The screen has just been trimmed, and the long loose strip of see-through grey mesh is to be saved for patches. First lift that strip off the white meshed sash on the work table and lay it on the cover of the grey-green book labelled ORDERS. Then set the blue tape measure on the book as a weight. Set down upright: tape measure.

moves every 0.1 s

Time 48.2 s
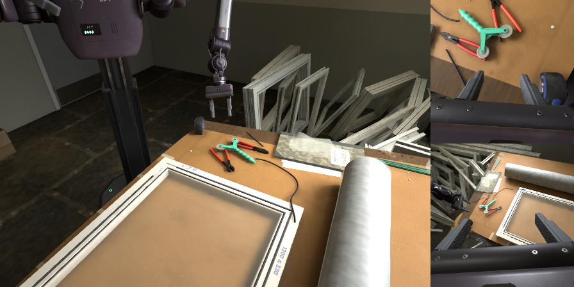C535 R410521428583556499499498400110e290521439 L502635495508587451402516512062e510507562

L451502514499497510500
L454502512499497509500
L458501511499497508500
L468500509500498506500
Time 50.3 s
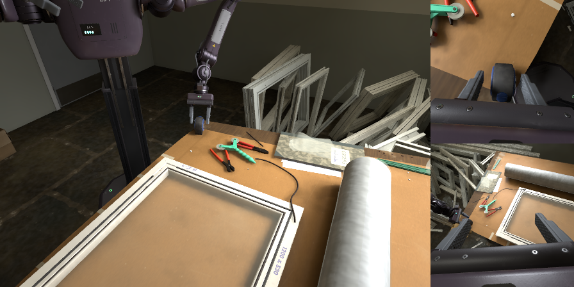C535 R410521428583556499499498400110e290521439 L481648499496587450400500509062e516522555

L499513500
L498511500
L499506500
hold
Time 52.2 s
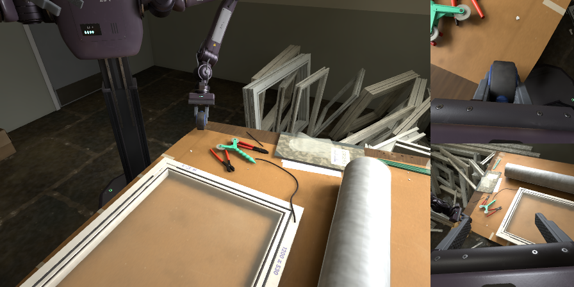C535 R410521428583556499499498400110e290521439 L484643498498587450400500503032e515518556

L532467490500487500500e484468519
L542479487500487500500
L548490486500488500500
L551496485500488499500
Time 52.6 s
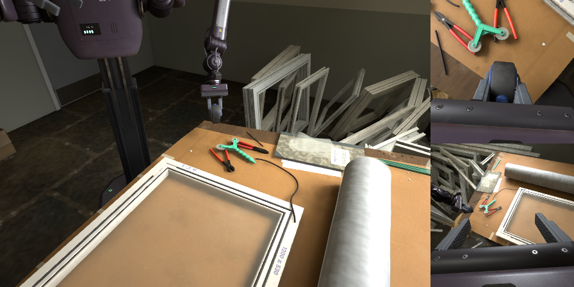C535 R410521428583556498499498400110e289521439 L501633492507587451401499484032e510507563

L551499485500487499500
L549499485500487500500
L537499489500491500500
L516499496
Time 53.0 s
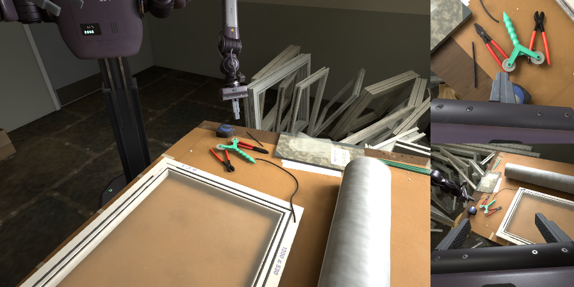C535 R410521428583556499499498400110e289521439 L521633486516587453405499468000e511510562

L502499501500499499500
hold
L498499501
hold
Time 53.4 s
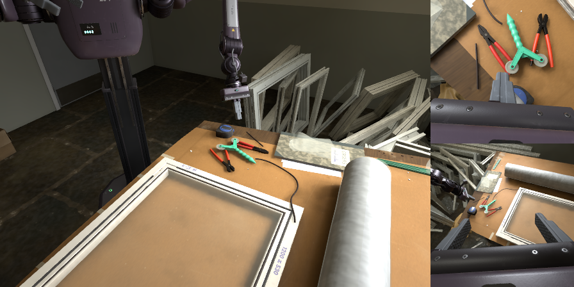C535 R410521428583556498499498400110e289521439 L523633486517587453406500466000e511510562

L499499501500500500540
L498499502503497503540
L495499504508494507540
L493499505511493510540
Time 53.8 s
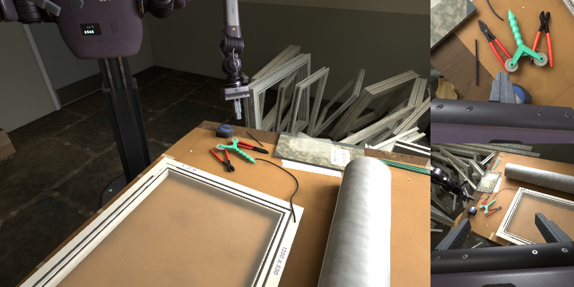C535 R410521428583556499499498400110e289521439 L522633487514590459408497462000e511510562

L493499506512492511540
L493499506512491511540
L492500506512491511540
L493500506512491511540
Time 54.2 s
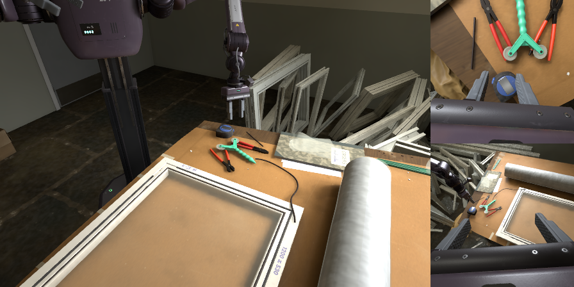C535 R410521428583556499499498400110e289521439 L520633489502597477415490449052e513513560

L492500505512491512540
L492501505512492512539
L493501506512492511500
L493501506512491511500
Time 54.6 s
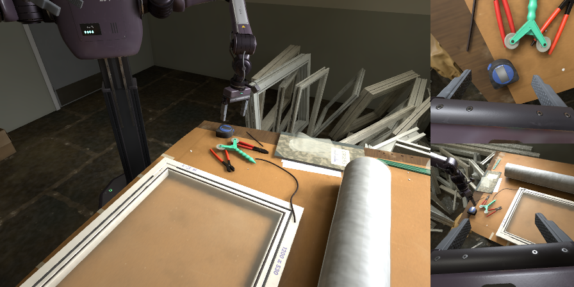C535 R410521428583556499499498400110e289521439 L517634491486599494425486435105e516520555

L493502505512491511500
L493502504512492511500
L493502505512492511500
L493502505512491511500
